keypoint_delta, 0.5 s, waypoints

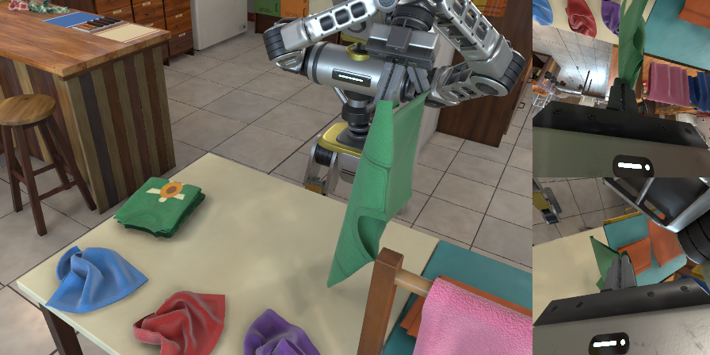R 354 405 968, 42 87 -27, 73 -50 -47, 4. L 201 327 717, -33 79 -52, 84 0 -54, 3. Base. Camera 1659, 0 56 83, 100 -1 0

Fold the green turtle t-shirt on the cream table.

R500500500497502502503498498 L500500500504500497496500502 B500500500
